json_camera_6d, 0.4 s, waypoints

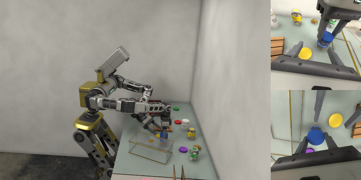R 202 310 1616, -2 94 35, 4 -35 94, 55. L 162 296 1676, 78 59 -22, -46 30 -84, 84. Base. Camera 938, 2 -94 -35
{"right": {"position": [0.202, 0.310, 1.616], "rotation": [-0.999, -0.028, 0.027, 0.035, -0.348, 0.937], "gripper": 0.055}, "left": {"position": [0.162, 0.296, 1.676], "rotation": [0.427, -0.751, -0.503, -0.460, 0.298, -0.836], "gripper": 0.084}, "base": [0.000, 0.000, 0.000]}

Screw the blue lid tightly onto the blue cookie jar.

{"right": {"position": [0.201, 0.310, 1.616], "rotation": [-0.999, -0.029, 0.029, 0.037, -0.348, 0.937], "gripper": 0.045}, "left": {"position": [0.159, 0.334, 1.654], "rotation": [0.316, -0.812, -0.491, -0.510, 0.291, -0.810], "gripper": 0.084}, "base": [0.000, 0.000, 0.000]}
